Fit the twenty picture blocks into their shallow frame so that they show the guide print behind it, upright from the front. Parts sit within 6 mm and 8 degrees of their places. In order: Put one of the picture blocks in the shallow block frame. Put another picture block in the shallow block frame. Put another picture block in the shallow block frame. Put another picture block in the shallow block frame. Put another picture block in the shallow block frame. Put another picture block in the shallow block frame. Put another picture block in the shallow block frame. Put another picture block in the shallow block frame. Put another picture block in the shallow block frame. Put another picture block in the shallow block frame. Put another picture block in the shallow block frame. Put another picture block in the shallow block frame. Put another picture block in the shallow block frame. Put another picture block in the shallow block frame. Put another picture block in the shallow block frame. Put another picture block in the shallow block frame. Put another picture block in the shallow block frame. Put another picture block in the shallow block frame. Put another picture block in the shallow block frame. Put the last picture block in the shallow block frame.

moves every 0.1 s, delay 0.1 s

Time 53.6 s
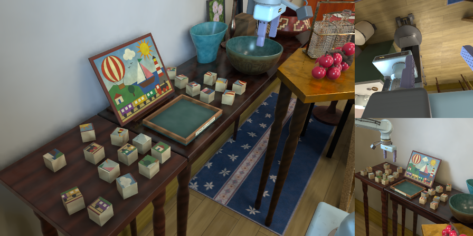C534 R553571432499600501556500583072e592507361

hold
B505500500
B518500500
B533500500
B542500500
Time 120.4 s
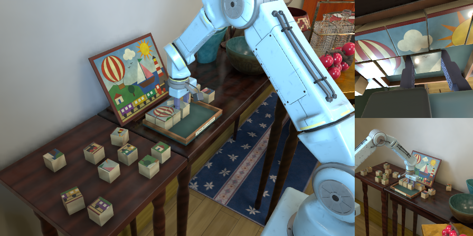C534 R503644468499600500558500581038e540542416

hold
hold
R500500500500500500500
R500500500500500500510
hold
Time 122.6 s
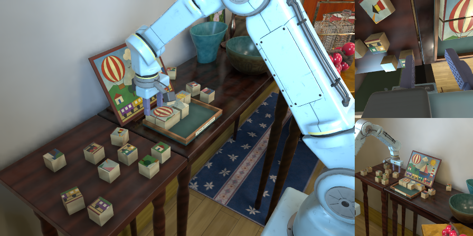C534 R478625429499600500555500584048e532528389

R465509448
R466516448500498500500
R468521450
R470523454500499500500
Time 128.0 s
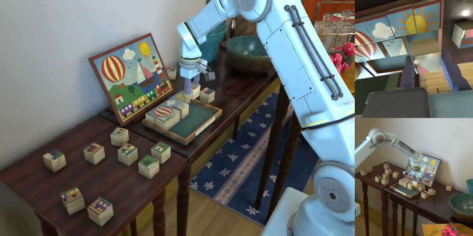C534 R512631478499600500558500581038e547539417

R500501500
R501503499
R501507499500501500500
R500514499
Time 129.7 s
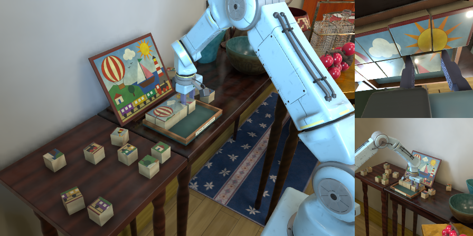C534 R508644475499600500559500581038e543544420

hold
hold
R500497500
R500491500
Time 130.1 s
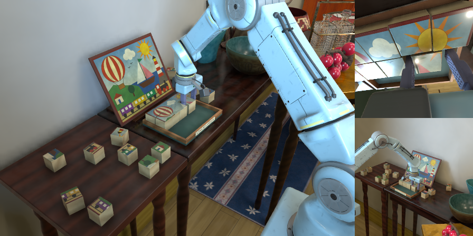C534 R508644475499600500559500581048e543544420

R500483500
R500475500
R500475500
R500480500
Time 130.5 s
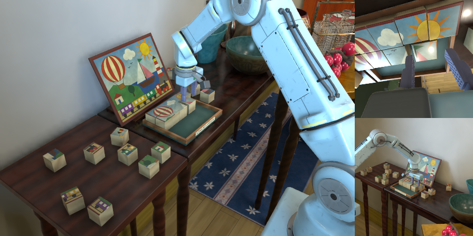C534 R508635475499600501559500581048e544541418

R498489497499503500500
R495495491500508500500
R491499478500518500500
R485500463500531500500
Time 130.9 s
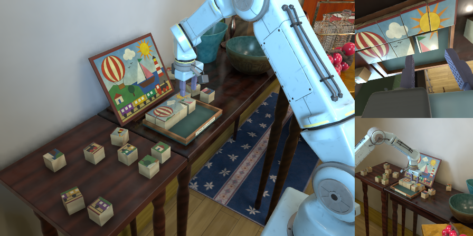C534 R507631472499600500566500575048e545538415

R481500453500539499500
R479501449500542499500
R478502449500544499500
R478504448500544500500
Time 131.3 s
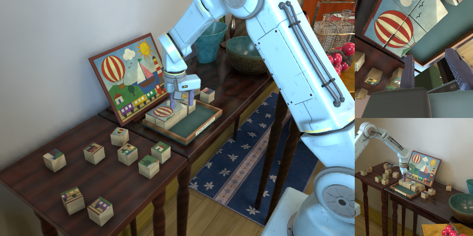C534 R498632449500600500599500517048e535530396

R478507447500544500500
R480509451500542499500
R482511455500539499500
R487509467500528500500
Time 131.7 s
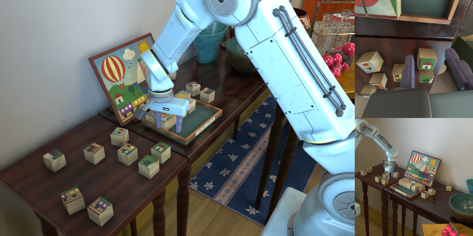C534 R490635429500600501592500461048e528529383

R492505481500517500500
R497502492499508500500
hold
hold
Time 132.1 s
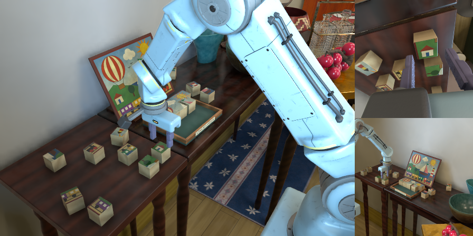C534 R487637421500600500581500441048e523530375

hold
R499504499
R500509499500499500500
R500515500
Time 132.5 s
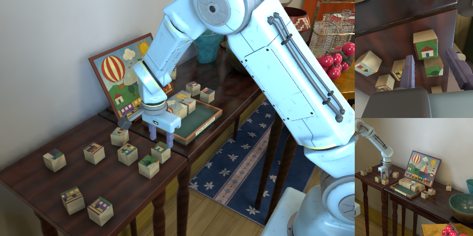C534 R487638421500600500581500441048e523530375

R501518500
R501517499
R501510499
R501505499
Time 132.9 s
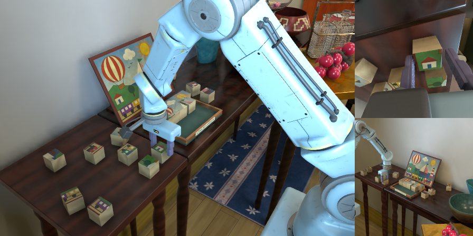C534 R487645421500600500581500442048e520533377

hold
R500500500
hold
R500500500500500500460
R500500500500500500460
R500500500500500500460
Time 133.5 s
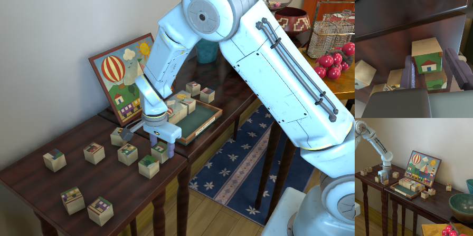C534 R487646421500600500581500442048e520534378

R500500500500500500460
R500500500500500500490
R500500500500500500490
R500498500500500500490
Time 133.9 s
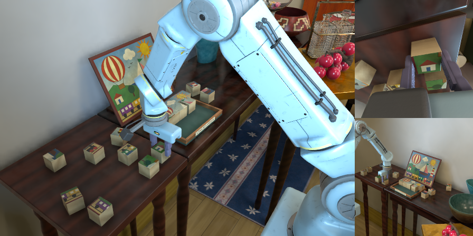C534 R487646421500600500581500442038e520534378

R500492501500498500500
R501485503500495500500
R504475508500484500500
R507468514500472500500
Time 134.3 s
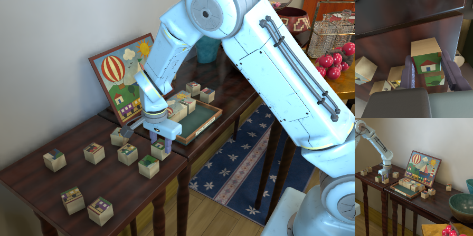C534 R488642421500600500583500445038e521532377

R511472520500461501500
R513482523500454501500
R513491525500450500500
R513498525500449500500
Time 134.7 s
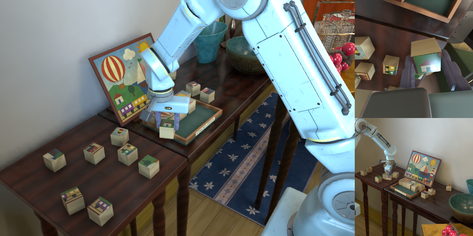C534 R492631429499600500600501498038e532526384

R512502524500450500500
R513503523500453500500
R510502518500464500500
R506502511500478500500
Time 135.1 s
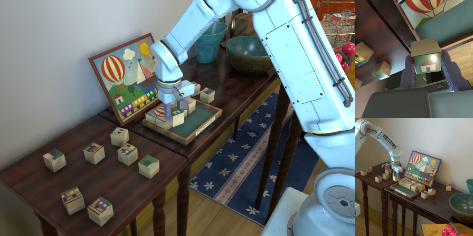C534 R497631440500600500574500567038e539527395

R502501504500488500500
hold
R500500500
hold
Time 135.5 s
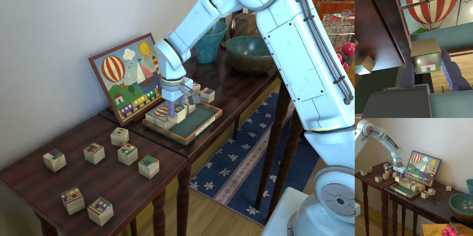C534 R499631443500600500558500581038e541528398

hold
R500503500
R500508500
R500515500
R500520500
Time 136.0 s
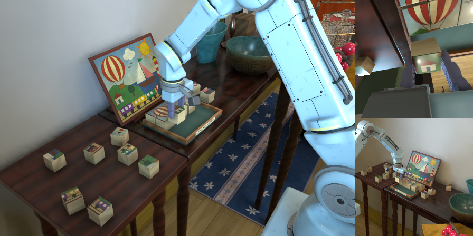C534 R499633443500600500559500581038e541528399

R499521500
R497519500
R496514500
R494509500
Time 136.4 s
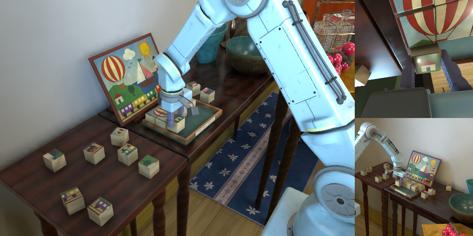C534 R498642443500600500559500581038e537533402

hold
hold
R500500500
hold
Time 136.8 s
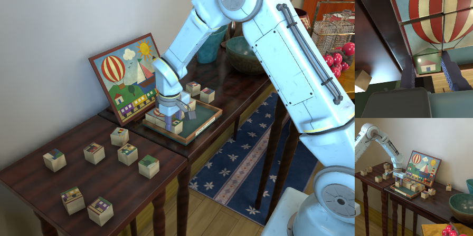C534 R497644443500600500559500581038e536534403

R500500500500500500511
hold
hold
hold
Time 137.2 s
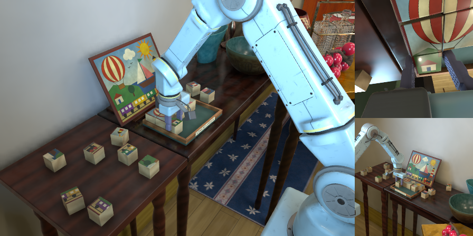C534 R497644443500600500559500581050e536534403

hold
R499496500
R499489499
R499481499
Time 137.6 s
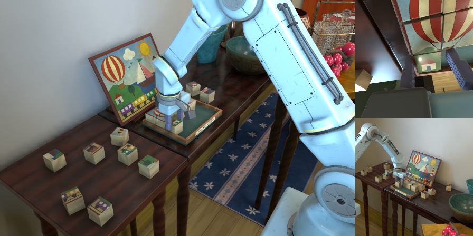C534 R497643443500600500559500581049e536534403

R499475500
R500476500500501500500
R500482498500503500500
R499491495500511500500
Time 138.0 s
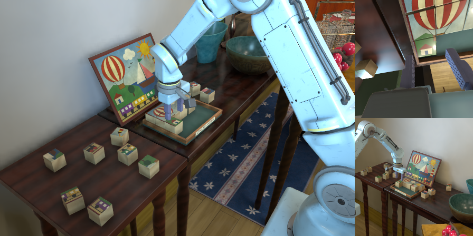C534 R497633443500600500560500580049e539529399

R498497492500522500500
R496500487500535500500
R495500482500545500500
R495500480500550500500
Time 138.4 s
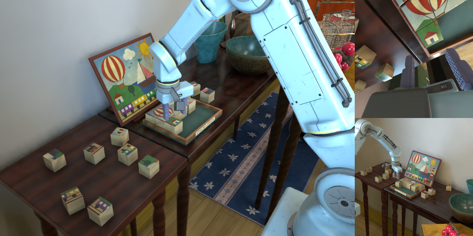C534 R495631438499600500587501549049e537527394

R494500479500553499500
R494500479500554499500
R494500479500554500500
R495499479500554500500
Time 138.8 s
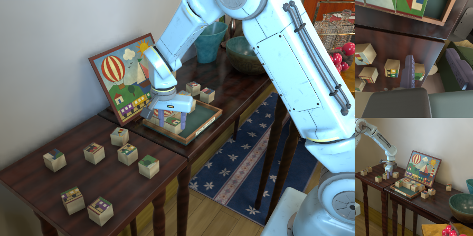C534 R493631429499600500596501471049e531526382

R495499479500553500500
R494500478500554500500
R495501479500553499500
R495504479500555499500
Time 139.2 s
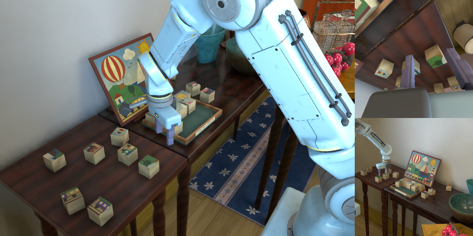C534 R491631419499600500543501410049e526526370

R494507479500553500500
R494509481500549500500
R495511483500544500500
R497510488500532500500
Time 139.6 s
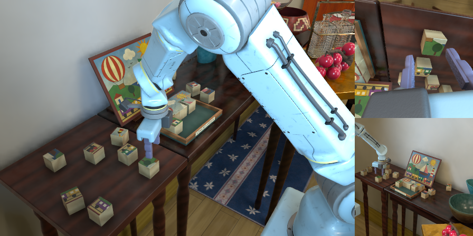C534 R488634410500600500468500405049e519530357

R499506493501519500500
R499503496500510500500
R499501498500503500500
hold
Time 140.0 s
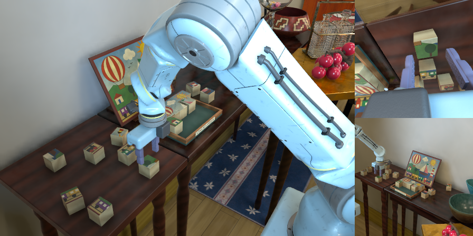C534 R487637407500600500444500417049e515534351

hold
R500504500
R500509500500499500500
R500515500
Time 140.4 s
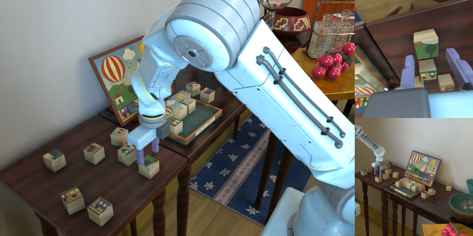C534 R488638407500600500444500417049e514534351

R500518499
R500516500
R499511499
R499505499
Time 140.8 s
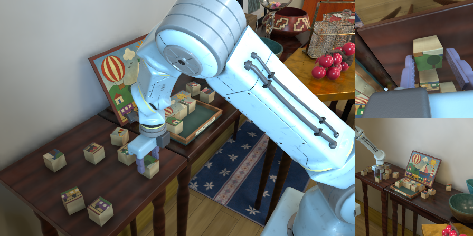C534 R487645407500600500445500417049e510538353

hold
hold
R500500500500500500460
R500500500500500500460
R500500500500500500460
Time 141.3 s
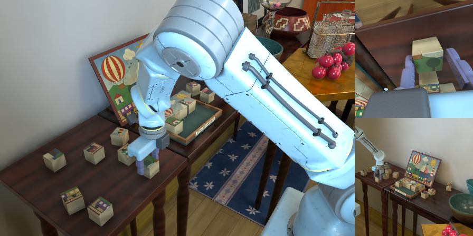C534 R487646407499600500445500417043e510538353

R500500500500500500461
hold
hold
R500499500
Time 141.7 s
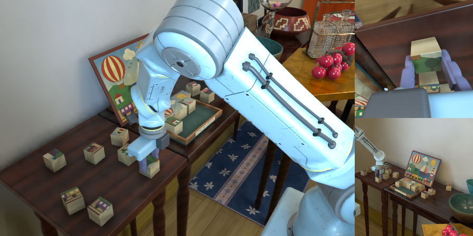C534 R487646407499600500445500417038e510538353

R501493501500499500500
R501484502500495500500
R503474507500486500500
R505467513500476500500
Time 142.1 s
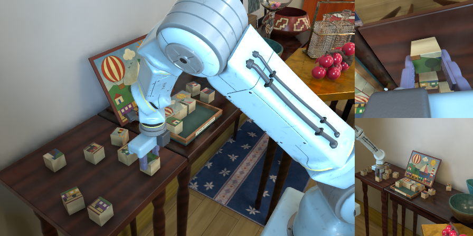C534 R488642407499600500447500415038e512536352

R509471520499464500500
R511482524499455500500
R511491527500449500500
R512497528500446500500
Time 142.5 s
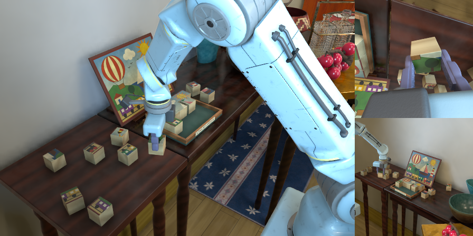C534 R492630417499600500507500400038e524527365

R512500529500446500500
R512500529500446500500
R511499526499448500500
R511499527499448500500
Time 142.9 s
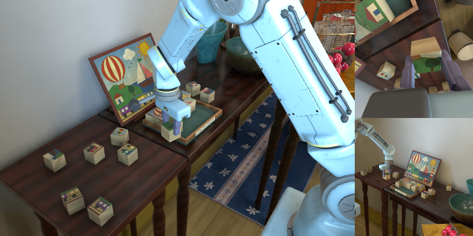C534 R496630428500600500571501429038e529526376

R511500527500450501500
R511501526500449501500
R512501526500448500500
R511501526500449500500
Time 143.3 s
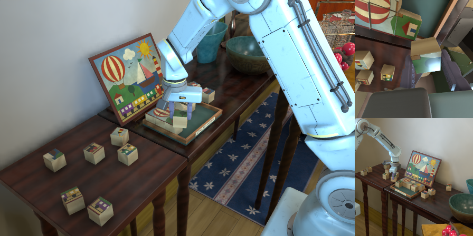C534 R501630440499600500600501501038e536526390

R510502524500452501500
R510503522500456501500
R508502517500466500500
R504501510500479500500
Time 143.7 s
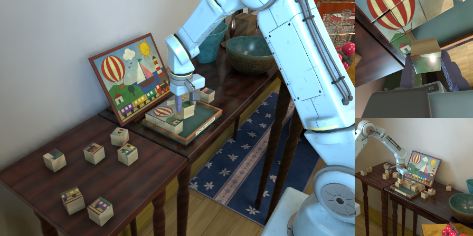C534 R505631451499600500574501567038e543528401

R502500505501489500500
hold
R500500500
hold
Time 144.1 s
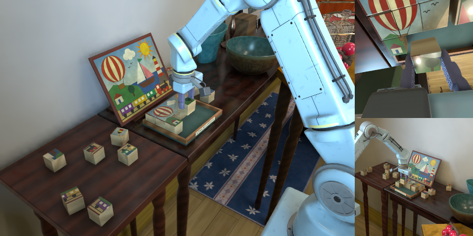C534 R507631454500600501559500581038e545529403

hold
R500503499
R500508499
R500514499
R500520500
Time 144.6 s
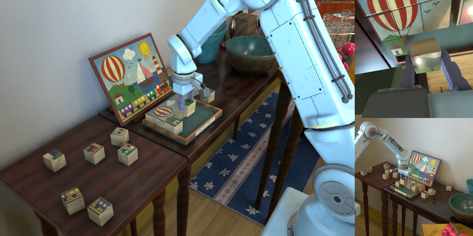C534 R507634454500600501559500581038e544530405

R499522500
R498521500
R496515499
R494509499
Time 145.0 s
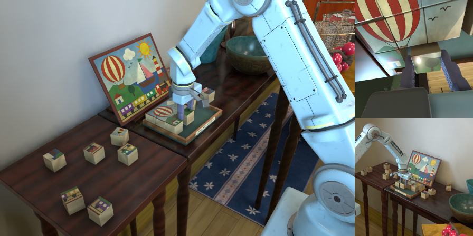C534 R506642454500600500559500581038e542534408

R495504499
hold
hold
R500501500499499500510
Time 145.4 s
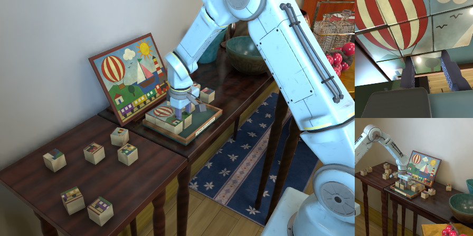C534 R505644453500600501559500581038e540535408

hold
hold
hold
R500498500
